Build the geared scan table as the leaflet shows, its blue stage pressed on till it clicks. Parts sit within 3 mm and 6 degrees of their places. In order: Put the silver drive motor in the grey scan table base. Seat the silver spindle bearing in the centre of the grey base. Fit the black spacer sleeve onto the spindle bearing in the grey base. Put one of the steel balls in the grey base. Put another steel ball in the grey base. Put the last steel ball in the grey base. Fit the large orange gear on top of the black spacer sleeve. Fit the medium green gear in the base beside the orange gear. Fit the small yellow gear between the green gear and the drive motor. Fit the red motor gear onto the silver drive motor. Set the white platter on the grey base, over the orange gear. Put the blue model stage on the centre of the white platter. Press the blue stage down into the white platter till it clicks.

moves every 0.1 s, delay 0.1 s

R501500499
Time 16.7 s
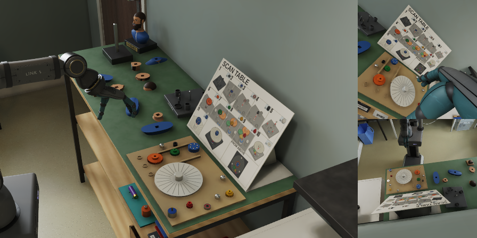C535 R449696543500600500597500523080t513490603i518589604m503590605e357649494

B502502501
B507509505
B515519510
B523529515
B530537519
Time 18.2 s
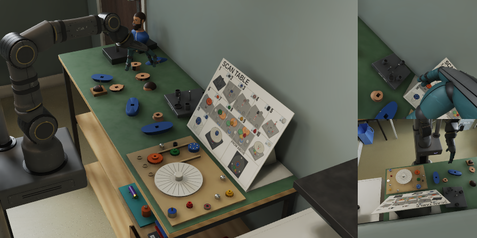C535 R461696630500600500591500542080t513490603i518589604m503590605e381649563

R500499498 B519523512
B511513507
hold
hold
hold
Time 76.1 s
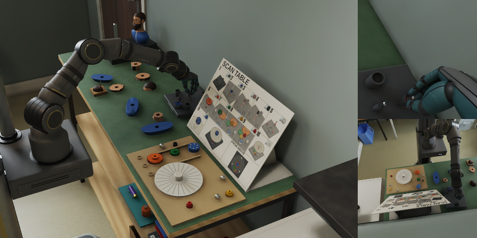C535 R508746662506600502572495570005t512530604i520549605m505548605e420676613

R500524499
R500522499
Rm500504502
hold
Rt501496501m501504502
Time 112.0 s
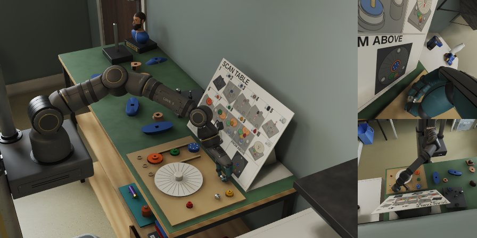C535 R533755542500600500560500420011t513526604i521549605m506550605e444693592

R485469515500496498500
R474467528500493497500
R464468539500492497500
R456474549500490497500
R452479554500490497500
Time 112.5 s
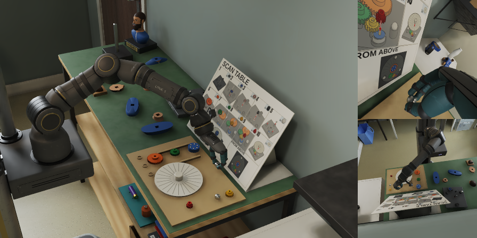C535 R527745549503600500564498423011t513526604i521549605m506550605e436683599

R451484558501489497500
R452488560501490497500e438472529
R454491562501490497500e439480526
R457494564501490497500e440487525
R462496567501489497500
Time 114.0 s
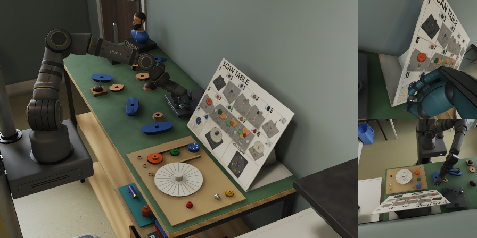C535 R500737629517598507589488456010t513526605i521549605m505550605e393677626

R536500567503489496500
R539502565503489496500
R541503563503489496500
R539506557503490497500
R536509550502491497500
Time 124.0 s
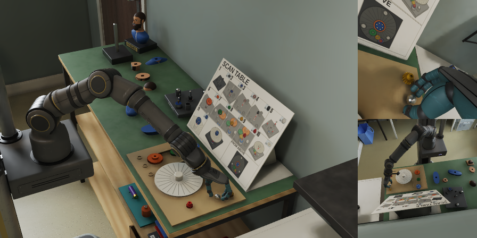C535 R526756520500600500597500476025t513520605i520559605m505559606e440679563

hold
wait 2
Rt500506500i500494500m501494500
hold
Rt500506500i500494500m500494500
Rt500505500i500494500m500493499
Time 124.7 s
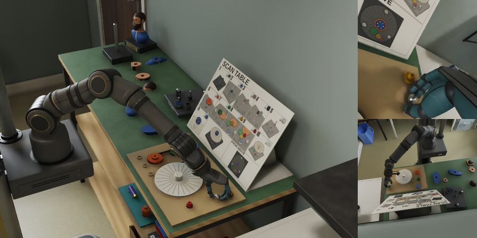C535 R526756520500600500597500476016t513525605i520554606m506554606e440679563

Rt500501500i500494500m500493499
Rt500503499i500498499m500498499
Rt501509497i499498498m499498498
Rt501514495i499497498m499497497
Rt501513496m500496498
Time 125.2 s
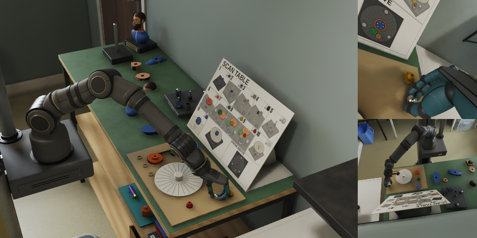C535 R526756520500600500597500476012t513526605i520551605m505551606e440679563

Rt500511497i499494498m500495498
Rt500510497m500494498
hold
Rt501510497
hold
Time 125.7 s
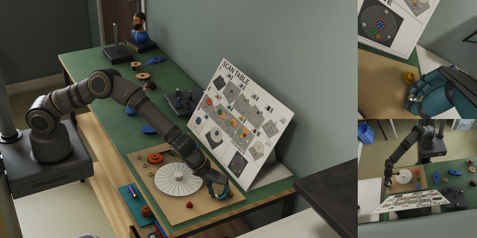C535 R526756520500600500597500476011t513528604i520551605m505551605e440679563

hold
R500493500
R500486502
R498476510e494489512
R494470520500499500500e489482519
R489469537500498500500
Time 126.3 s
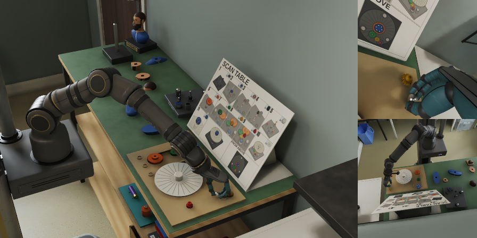C535 R526752521500600500597500476011t513527604i520551605m505551605e438677566

R485471551
R481477563500497501500
R479483569500497501500
R478489571500497501500
R478493572500497500500
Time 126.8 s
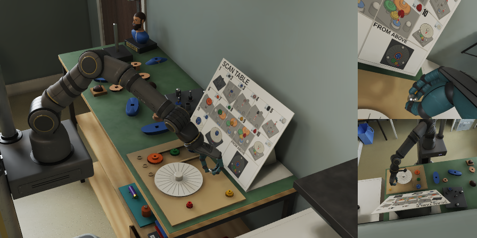C535 R521743539500600500598500479011t513527604i520551605m505551605e430667576

R478496573500497500500
R478498573500497500500
R478499574501497501500
R479500574501497501500
R480500574501497501500e473497535
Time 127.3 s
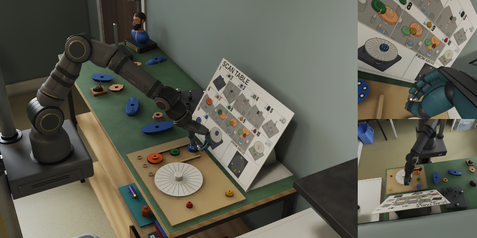C535 R511741569501600500599499483011t513527604i520551605m505551605e416659590

R480500574500497501500
R481500574500497500500
R481500575500497500500
R483500575500497500500
R484499576500497500500
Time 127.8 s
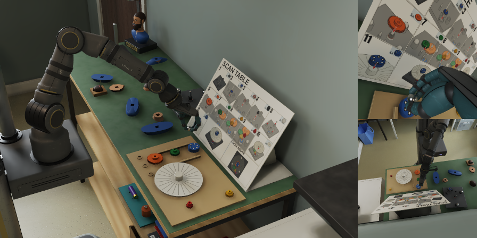C535 R504741597500600500599500487011t513527604i520551605m505551605e406661603

R487499576500497500500
R489500576500497500500
R494500575500497500500
R498501574500497500500
R505503567
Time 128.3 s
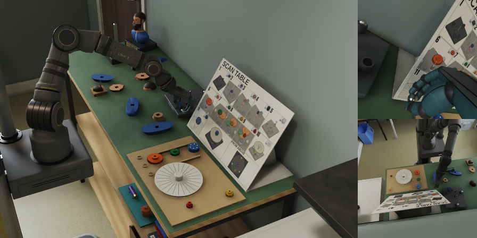C535 R499741626500600500600500491011t513527604i520551605m505551605e400668616

R511505558501497500500
R516507543
R518507528
R514505515
hold
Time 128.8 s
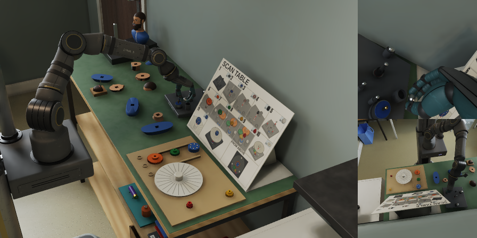C535 R503743645500600500600500493011t513527604i520551605m505551605e405677623

hold
R501500500
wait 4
R501499499
hold
hold
hold
R500504499
R500509499e500506505
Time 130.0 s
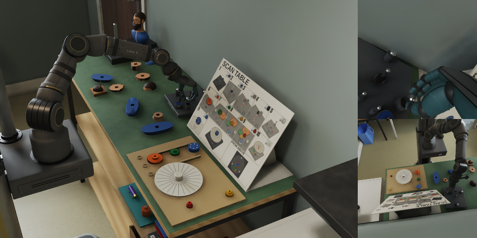C535 R505744646500600501600500494011t513527604i520551605m505551605e406678623

R500512499
R500512499
R500509499
R500507499
hold
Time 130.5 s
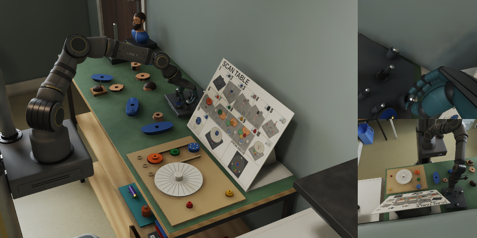C535 R505747646500600500600500494011t513527604i520551605m505551605e406680624

hold
hold
Rt500505498i499497499m500498499
Rt500501500i500501500m500500501
Rt500499500m500501500
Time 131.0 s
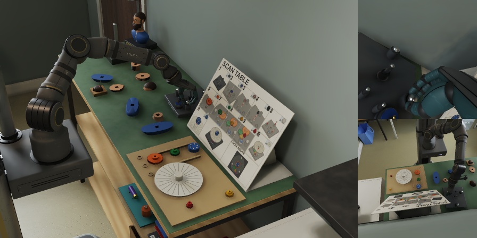C535 R505748646501600501600499494012t513526604i520551605m505551605e406680624

Rt500499500i500502500m500502500
Rt500499500i500502500m500503500
Rt500498500i500503500m500504501
Rt500492499i500509500m500512501
Rt500492500m500514502
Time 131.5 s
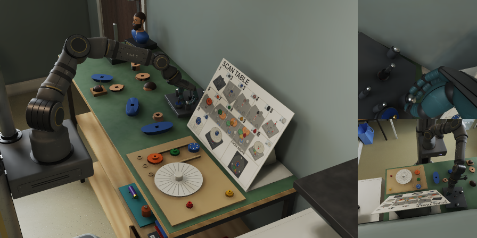C535 R505748646500600500600500494017t513524605i520555605m505552604e406680624

Rm500515502
Rm500504500
Rm500498500
hold
R501496500
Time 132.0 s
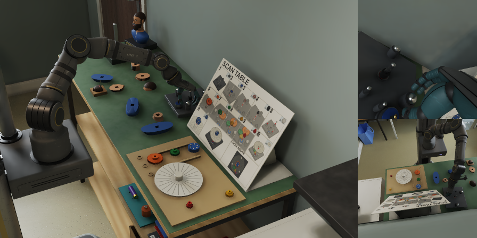C535 R505748646500600500600500494034t513516605i520562605m505564605e406680624

R501489500
R495483496500497500500
R485480489500492500500
R471482480500486500500
R458486471500481500500
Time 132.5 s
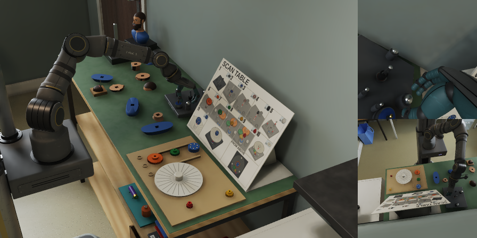C535 R503744645500600501600500498033t513516605i520562605m505563605e403674621

R449492464499477500500
R445497458499475501500
R445500454499474501500
R447501450500473501500
R453501446500473501500
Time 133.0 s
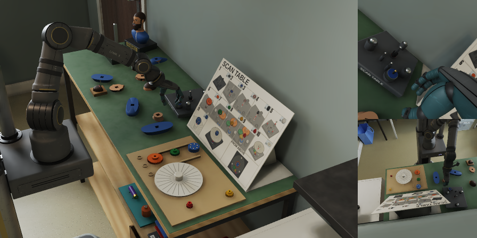C535 R486741632501600500597499524033t513516605i520562605m505563605e395657603

R459501441500473501500
R468500436499473501500e492493405
R477499432499473500500e492504408
R487500430500473501500
R496501429500473501500
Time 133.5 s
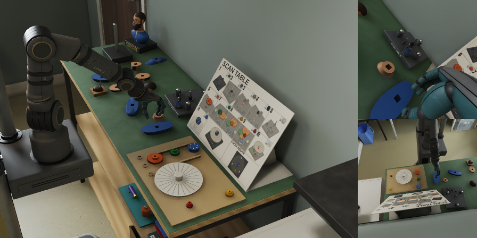C535 R470741608501600500581499559033t513516605i520562605m505563605e392650560

R503502429500473501500
R509502428500473501500
R512503432499475500500
R514505438499477500500
R513507448499481501500
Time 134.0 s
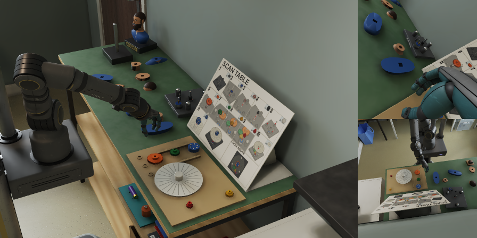C535 R472741581500600501555499583033t513516605i520562605m505563605e393661535

R510509461499485501500
R507508474499490501500
R504506486
hold
R501501498500499500500
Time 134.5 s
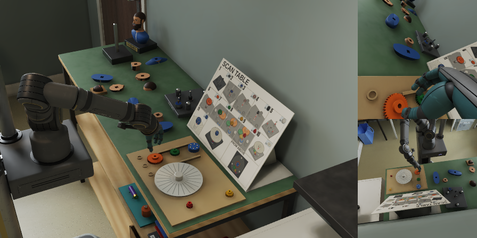C535 R475744568500600500541500591033t513516605i520562605m505563605e397667529

R501500500
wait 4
R501499501
hold
hold
R501507501
R500514502
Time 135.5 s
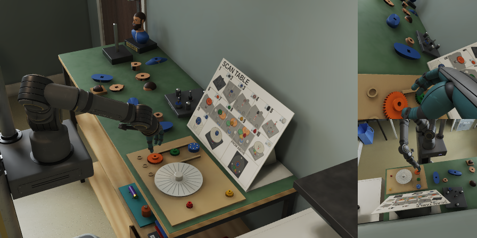C535 R476744568500600500540500592033t513516605i520562605m505563605e397667529

R500524502
R500528502
R500527501
R500522501
hold
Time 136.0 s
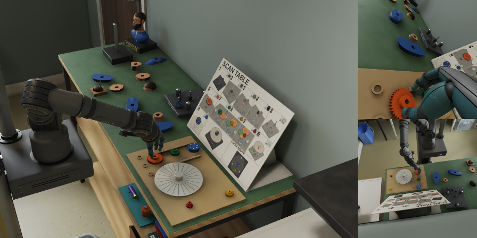C535 R475752569500600500540500592033t513516605i520562605m505563605e401671526

hold
hold
R500502500
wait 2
Rt500503500i500498500m500497500
Rt500505500i500496500m500495500
Ri500496500
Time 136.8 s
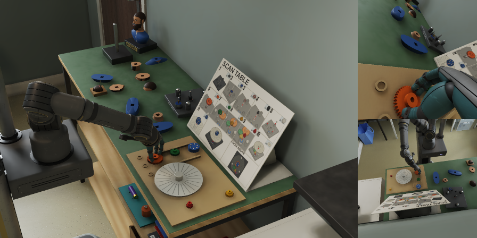C535 R475754569500600500540500592031t513517605i520560605m505560605e401671526

Rt500506500i500496500m500495500
Ri500496500m500495500
Rt500506499i500496500m500495500
Rt500506500i500496500m500495500
Ri500496500m500501500
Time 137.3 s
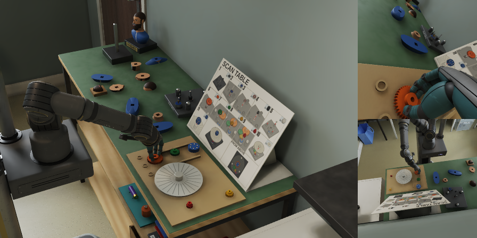C535 R475754569500600500540500592020t513521605i520554605m505554605e401671526

Rt500505500i500496500
Rt500504499i499499500m500497499
Rt501509497i499496498m500494498
Rt501513496i498494498m500492498
Rt501513496
Rt501513496i499493498
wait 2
R501494500
R500486502
R497474508500501500500
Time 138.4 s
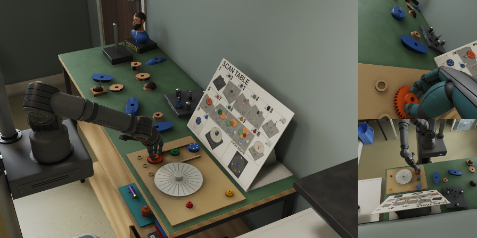C535 R475754569500600500540500592017t513524604i520553605m506553606e401671526

R492465518500502500500
R485462533500504500500
R478462547500504500500
R473467559500505500500
R471472566500505500500
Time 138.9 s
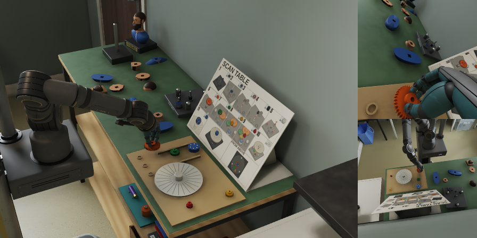C535 R471741579500600500543500590017t513524604i520553605m506553606e393662534

R472477570500505501500
R475480572500504501500
R480483574501504501500
R486485576501504500500
R495488577501505500500
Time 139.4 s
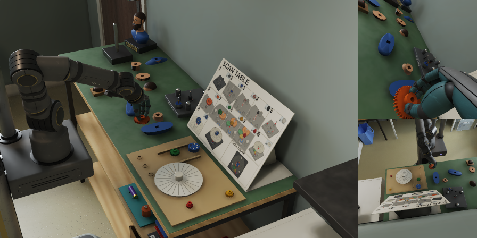C535 R462733602500600499549501587016t513524604i520553605m506553606e388655545

R506490578501505500500
R519493575501505501500i499494498m499493497
R532493571500505500500e506494607
R545493565500505499500
R554494560501504497500
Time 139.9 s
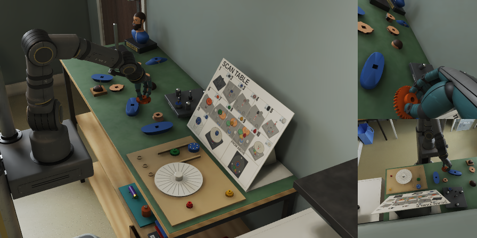C535 R464730631498600499554502584016t513524604i520553605m505553605e393649569

R562499555502504498500
R566504549502504499500
R569508543501504499500
R569511538501504499500
R565514532501504499500e552552534
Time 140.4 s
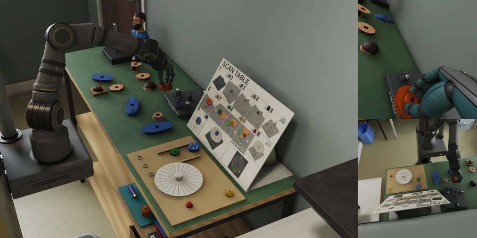C535 R488729653499600499560501580016t513524604i520553605m505553605e405664610

R558516526501504499500e549551524
R545518519
R531517513501502499500
R518512507
hold
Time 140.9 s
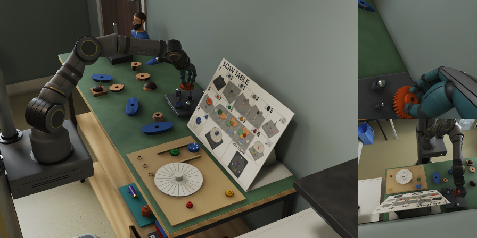C535 R505736662499600500564501577016t513524604i520553605m505553605e418678616

hold
hold
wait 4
R500499498
hold
hold
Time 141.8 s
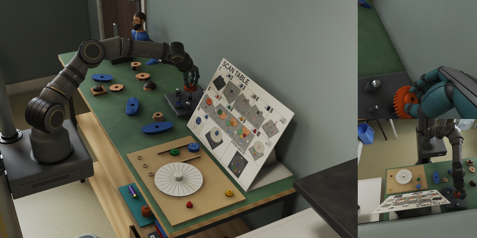C535 R508737663500600500564500577016t513524604i520553605m505553605e420680616

hold
R500502499
R501504499
R501506499
R501506499500501500500
R500505499500506500500t500512497
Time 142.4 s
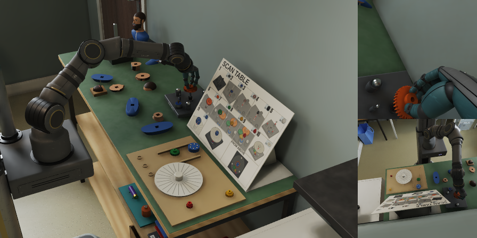C535 R508738663500600500564500577016t513524604i520553605m505553605e420681617

R500504499500511500500
R500502499500516500500
R500502500500519500500
R501501499500520500500
R500502500500520500500
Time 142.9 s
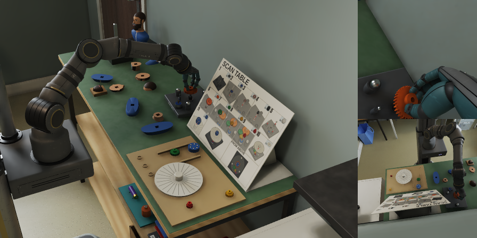C535 R508740663500600500574500567016t512524604i520552605m505553605e417681619

R501502499500520500500
R501503499500519500500
R501502499500514499500
hold
hold
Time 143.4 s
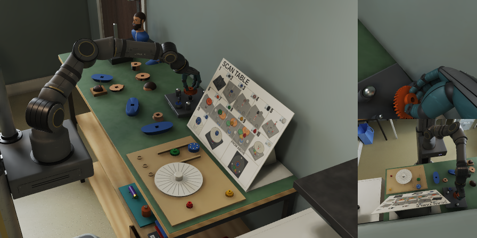C535 R508741663500600500588500547016t512524604i520552605m505553605e413683623

R500499499
hold
hold
R500502499
R500506499500500501500
R500510499
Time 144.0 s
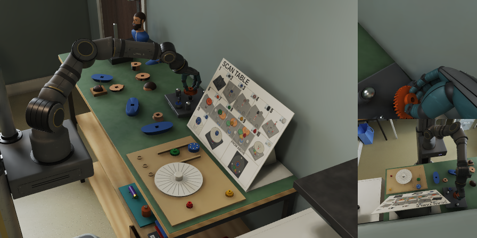C535 R508742663501600500590499544016t512524604i520552605m505553605e412684624

R501513499
R500513499
R500512499
R500509499
hold
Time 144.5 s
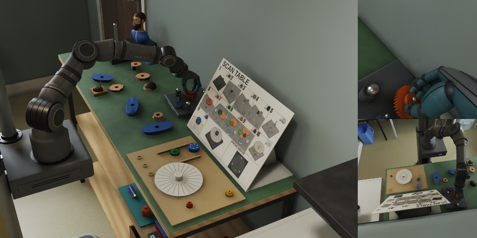C535 R508746663500600500590500544016t512524604i520552605m505553605e413685624

hold
hold
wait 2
Rt501510498i499495499m500495498
Rt500503499i500498499m500498499
Rt500499500i500501500m500501500
